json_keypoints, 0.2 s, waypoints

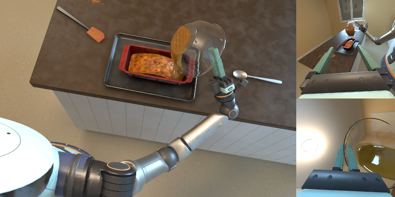R 504 -462 1198, 58 47 67, 50 45 -74, 10. L 348 201 1234, 44 -88 -16, -90 -44 -3, 80. Camera -8 -280 1995, 37 0 -93, 16 -99 6
{"right": {"points": [434.8, -518.1, 1117.9, 496.4, -468.6, 1209.5, 511.3, -455.0, 1187.1]}, "left": {"points": [295.3, 307.2, 1254.0, 302.7, 179.1, 1232.7, 392.5, 222.8, 1236.1]}}

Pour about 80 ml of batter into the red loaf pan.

{"right": {"points": [434.7, -515.5, 1120.8, 497.8, -464.4, 1209.8, 507.9, -455.2, 1195.1]}, "left": {"points": [294.5, 307.7, 1253.9, 301.9, 179.6, 1232.7, 391.8, 223.3, 1236.1]}}
